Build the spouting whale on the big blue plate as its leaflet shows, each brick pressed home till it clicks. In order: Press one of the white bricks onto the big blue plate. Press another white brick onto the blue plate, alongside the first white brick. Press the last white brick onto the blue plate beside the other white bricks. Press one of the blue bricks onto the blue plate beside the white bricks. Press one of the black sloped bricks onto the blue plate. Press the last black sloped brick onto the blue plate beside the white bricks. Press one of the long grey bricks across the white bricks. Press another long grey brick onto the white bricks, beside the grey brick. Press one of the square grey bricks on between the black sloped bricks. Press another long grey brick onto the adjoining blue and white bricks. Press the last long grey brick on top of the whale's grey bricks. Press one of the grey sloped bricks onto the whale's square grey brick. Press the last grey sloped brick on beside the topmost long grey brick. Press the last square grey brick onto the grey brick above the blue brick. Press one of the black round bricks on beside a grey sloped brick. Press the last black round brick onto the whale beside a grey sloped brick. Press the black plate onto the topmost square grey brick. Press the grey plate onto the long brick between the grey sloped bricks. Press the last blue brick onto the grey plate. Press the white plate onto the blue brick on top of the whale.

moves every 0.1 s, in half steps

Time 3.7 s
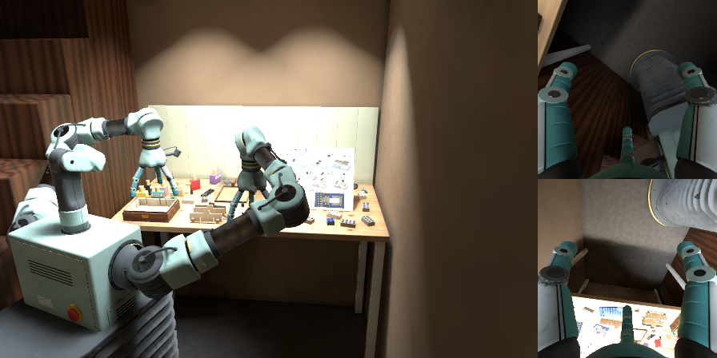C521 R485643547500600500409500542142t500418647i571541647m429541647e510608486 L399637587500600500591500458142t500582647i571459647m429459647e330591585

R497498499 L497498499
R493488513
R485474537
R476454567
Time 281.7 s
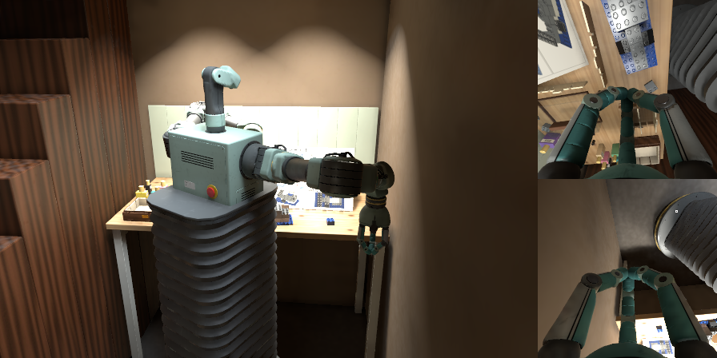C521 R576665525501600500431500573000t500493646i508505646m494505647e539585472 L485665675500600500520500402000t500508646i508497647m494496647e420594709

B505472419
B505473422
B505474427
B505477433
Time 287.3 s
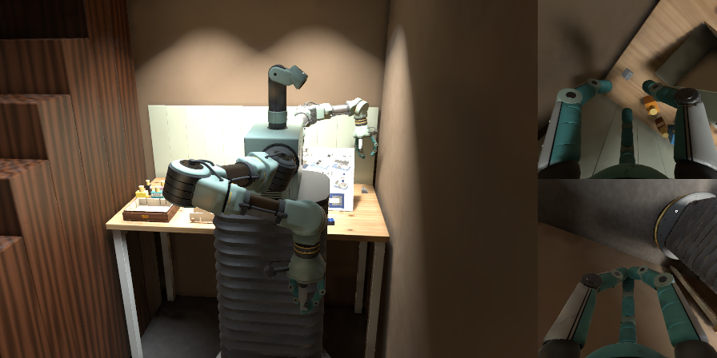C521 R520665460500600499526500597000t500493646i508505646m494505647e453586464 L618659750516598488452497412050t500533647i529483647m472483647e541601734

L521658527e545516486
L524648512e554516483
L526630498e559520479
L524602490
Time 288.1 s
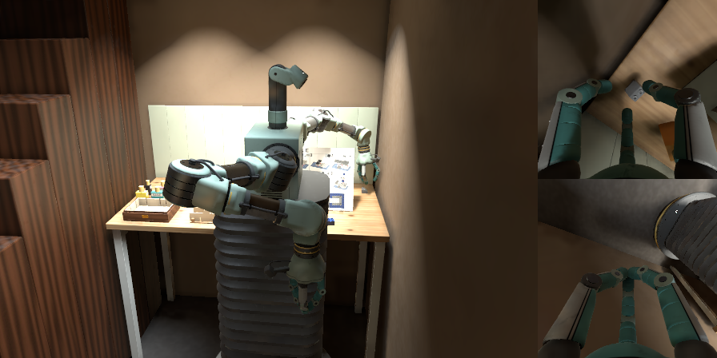C521 R520665460500600499526500597000t500493646i508505646m494505647e453585464 L624691751517598488453498412050t500533647i529483647m472483647e555607729

L501500497
hold
L499498498
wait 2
L496500497511514499500
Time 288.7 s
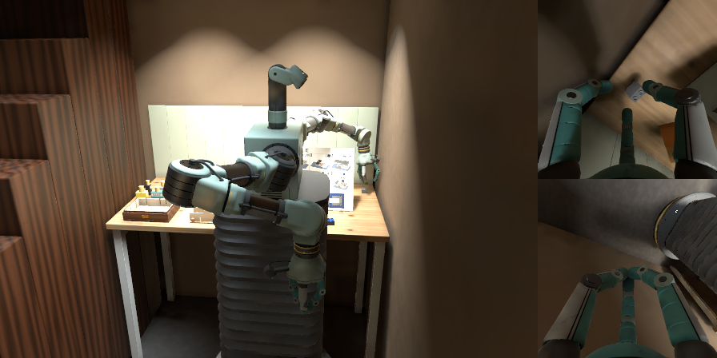C521 R520665460500600499526500597000t500493646i508505646m494505647e453585464 L624691750518598488453498412049t500533647i528484647m472483647e555607729

L495504496523526497500
L495510494531538495500
L494516492533540494500
L493524495529536496500
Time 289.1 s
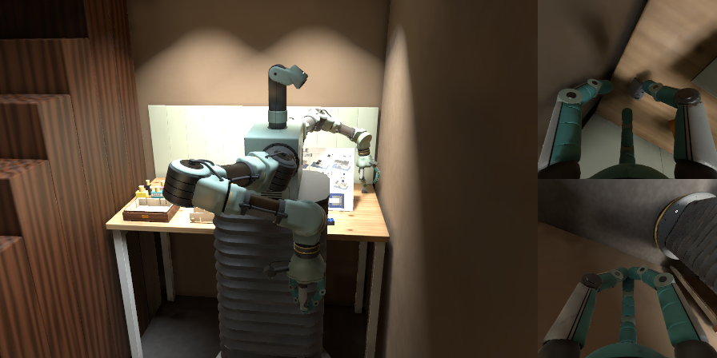C521 R520665460500600499526500596000t500493646i508505646m494505647e453585464 L624693750519598499439511421050t500533647i528483647m472483647e551607731

L493530495523528497500
L495536498515518499500
L497536499
L497530499
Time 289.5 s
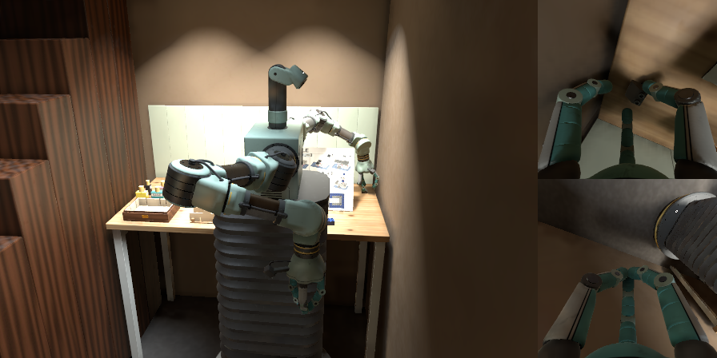C521 R520665460500600499526500596000t500493646i508505646m494505647e453585464 L623698750520598507430519432050t500533647i528483647m472483647e551608731

L499522498
L497512499
hold
L497500499
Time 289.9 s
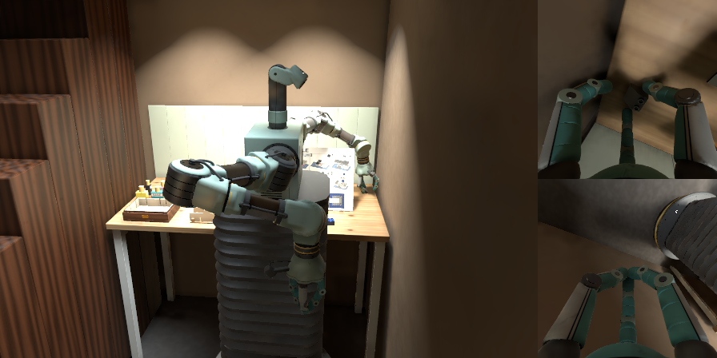C521 R520665460500600499526500597000t500493646i508505646m494505647e453585464 L623702750520598507430519432050t500533647i528483647m472483647e552609730

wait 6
L496496497
hold
hold
hold
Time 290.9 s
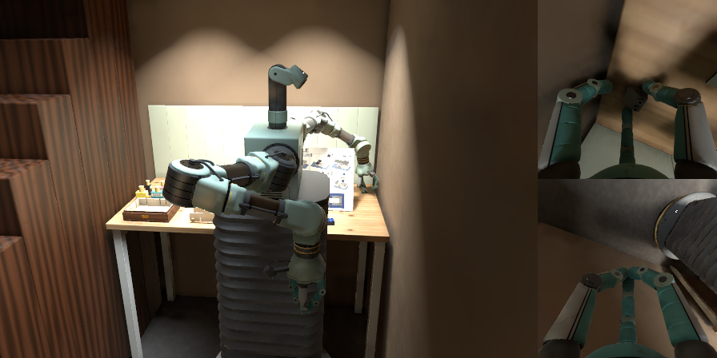C521 R520665460500600499526500597000t500493646i508505646m494505647e453585464 L623702749520598507430519432050t500533647i528483647m472483647e552609730

Lt500495500i496502500m504502500
Lt500488500i489506500m510506500
Lt500498499i498501499m502501499
Lt500495498i493504497m507504497
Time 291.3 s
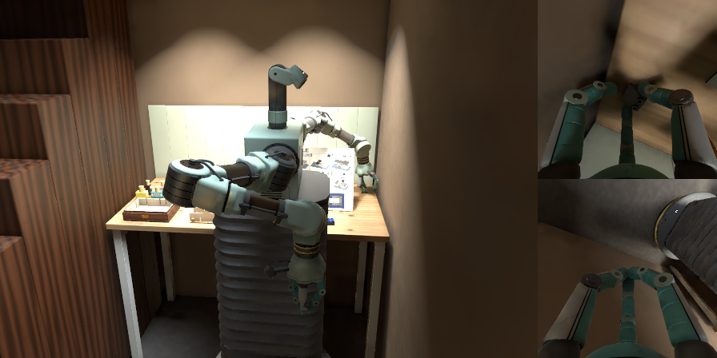C521 R520665460500600499526500597000t500493646i508505646m494505647e453585464 L623702749520598507430519432037t500527646i523487646m477486646e552609730

Lt500495498i494504497m506505497
L499492498
L499488498i497502500m504504499
L499478498
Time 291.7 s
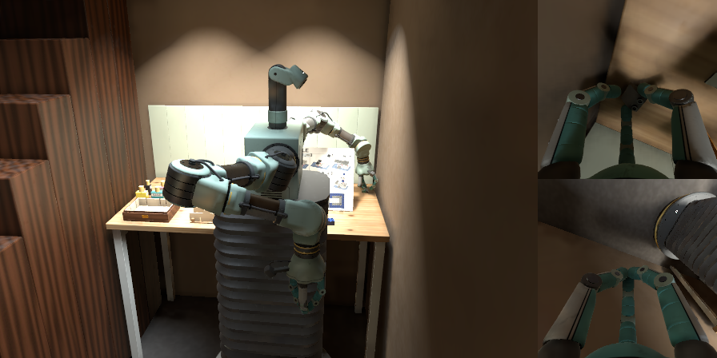C521 R520665460500600499526500597000t500493646i508505646m494505647e453585464 L623701749520598507430519432030t500525646i517490644m479486645e552608730

L498472501
L498468501m504505499
L497468499
L497476499
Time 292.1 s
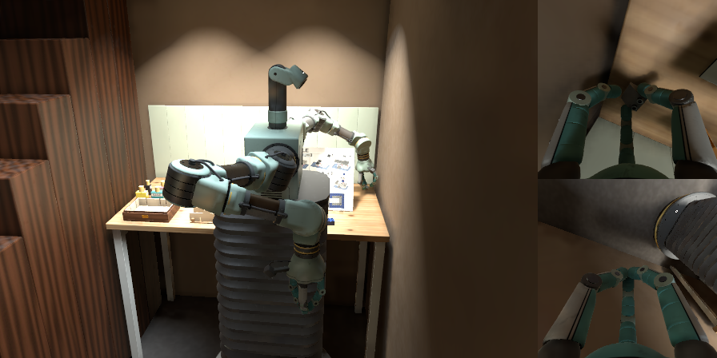C521 R520665460500600499526500597000t500493646i508505646m494505647e453585464 L623697749520598507430519432030t500525646i516491645m480486646e550607731

hold
hold
hold
Lm503506498
hold
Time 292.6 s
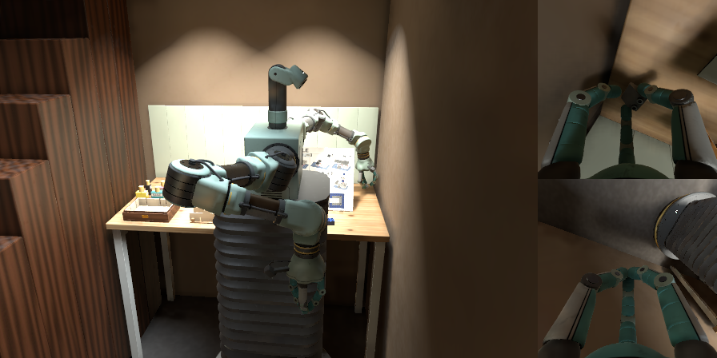C521 R520665460500600499526500596000t500493646i508505646m494505647e453585464 L623696749520598507430519432030t500525646i516491645m480486646e549607731

L486490507
L462480522
L449446531500496500500
L450400530499490498500
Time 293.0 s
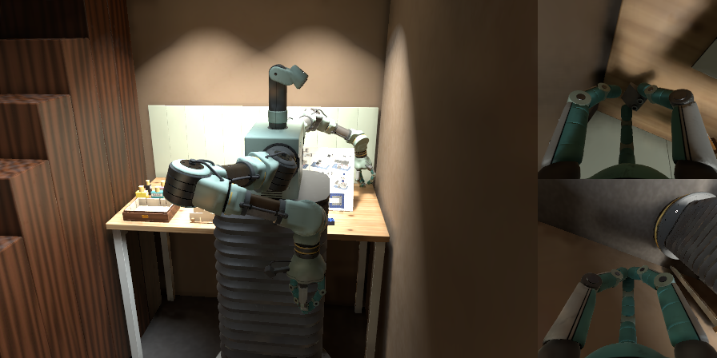C521 R521665460500600499526500597000t500493646i508505646m494505647e453585464 L620694751520598507430519432030t500525646i516491645m479486646e544606733

L465358520499478498500
L480334508500464500500
L485324497500450500500
L481322490501440502500
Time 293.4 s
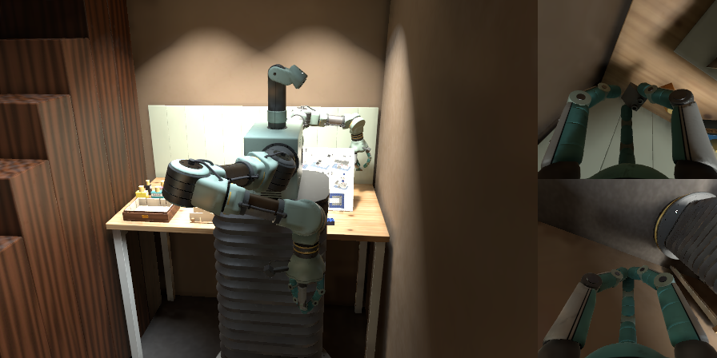C521 R520665461500600499526500596000t500493646i508505646m494505647e453585464 L615673755520598509439520423030t500525646i516491645m479487646e534605736

L465326480501434502500
L446334470501430502500
L425346456500432500500
L409364446500434500500
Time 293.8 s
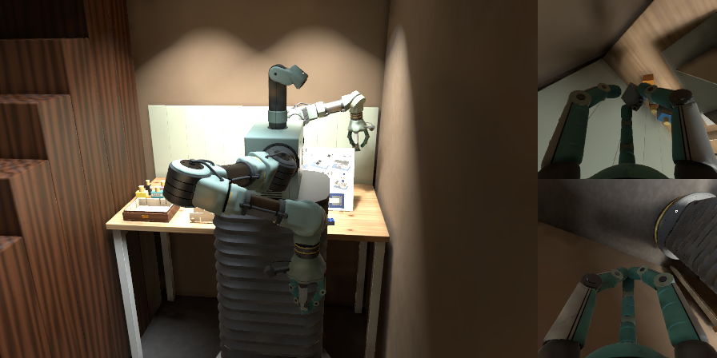C521 R521665460500600499526500597000t500493646i508505646m494505647e453585464 L607642751514598517474520405030t500525646i516491645m479487646e531604736

L408390444498444501500
L427422455498460501500
L448450466498476501500
L463466476499486503500
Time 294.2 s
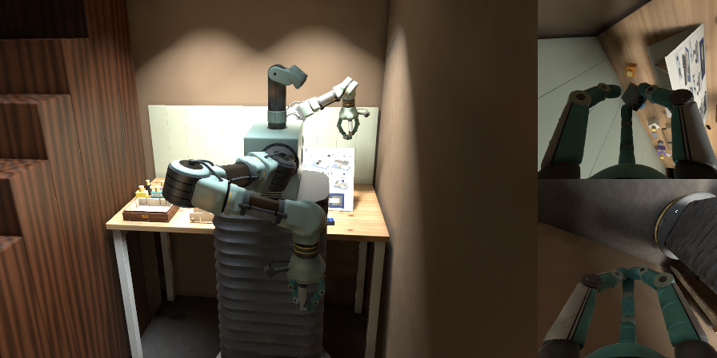C521 R520665460500600499526500597000t500493646i508505646m494505647e453585464 L594627744510598519499520402030t500525646i516491645m479487646e527603737

L468472481499488503500
L468472483501490502500m502507498
L468480483500490500500
L469498484e469486500
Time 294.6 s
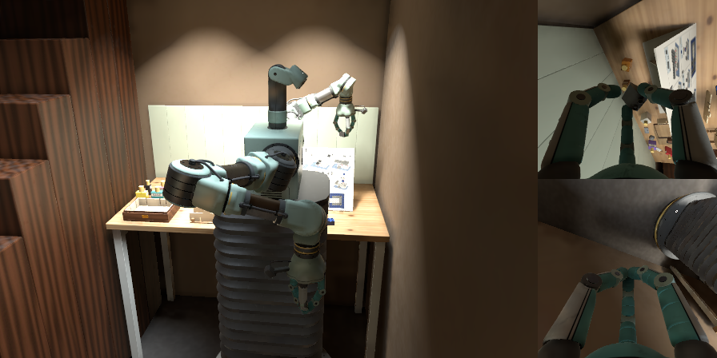C521 R520665460500600499526500597000t500493646i508505646m494505647e453585464 L589623741508598520505520402030t500525646i516491645m478487646e524599737

L475514486e471492501
L485516492500498500500
L493508495m505505498
hold
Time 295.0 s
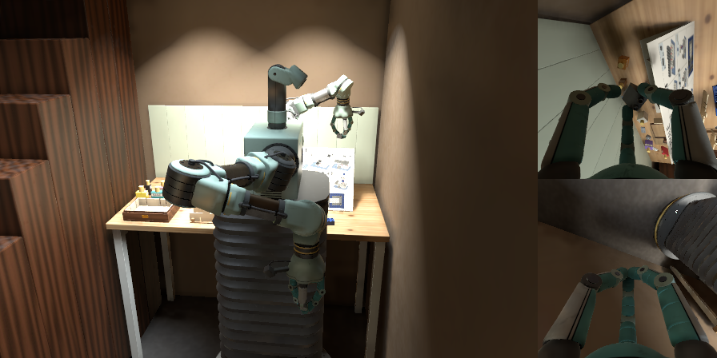C521 R520665460500600499526500597000t500493646i508505646m494505647e453585464 L587625739508598520507520402030t500525646i516491645m478487646e520599737

hold
hold
hold
B495499500
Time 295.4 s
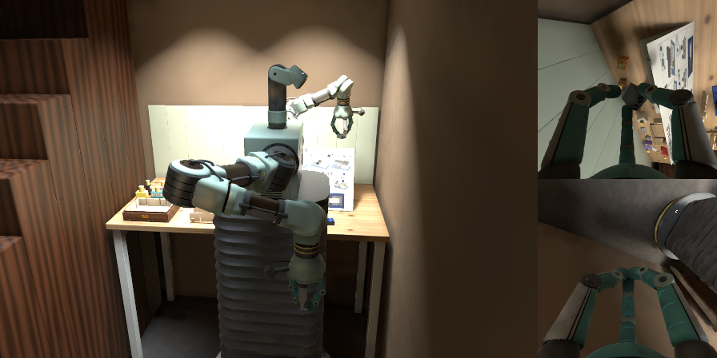C521 R520665460500600499526500597000t500493646i508505646m494505647e453585464 L587625739508598520507520402030t500525646i516491645m478487646e520599737

B485499501
B472497503
B460496505
B449495505
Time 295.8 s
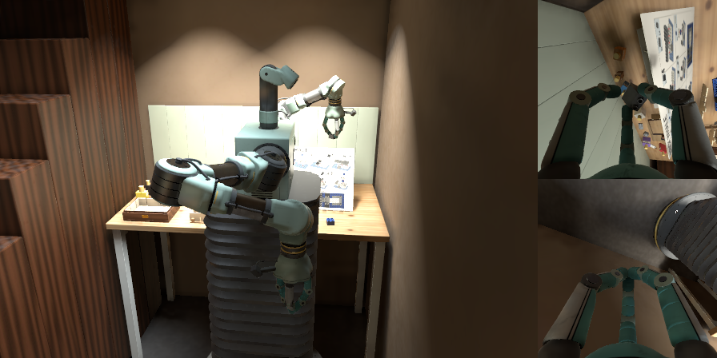C521 R510665461500600499525501597000t500493646i508505646m494505647e443585464 L573626740507598520508520402030t500525646i516491645m478487646e508598737

B441495506
B436494506
B433493507
B431493507
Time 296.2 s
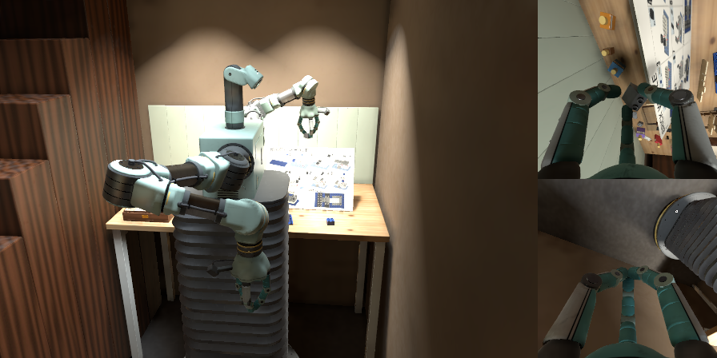C521 R485665462501600499524500597000t500493646i508505646m494505647e420585464 L543625742507598520510520402030t500525646i516491645m478487646e481599738

B432494507
B436494506
B442494506
B450495505
